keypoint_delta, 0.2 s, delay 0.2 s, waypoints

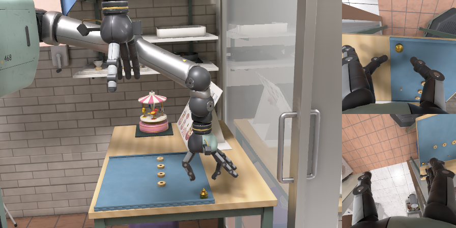R -125 148 862, 0 100 0, 12 0 99, 126, tips 0 -75 145, 23 74 147, 0 74 147, -23 74 147. L 80 506 1073, 0 100 0, -100 0 -3, 51, tips 0 35 145, 23 -98 133, 0 -33 146, -23 -102 129. Base. Camera 591, -1 27 96, 100 4 0

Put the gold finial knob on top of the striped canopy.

R501500500t500500500i500500500m500500500r500500500 L501511499497501500506500501t500500500i500496496m500500500r500500500 B500500500
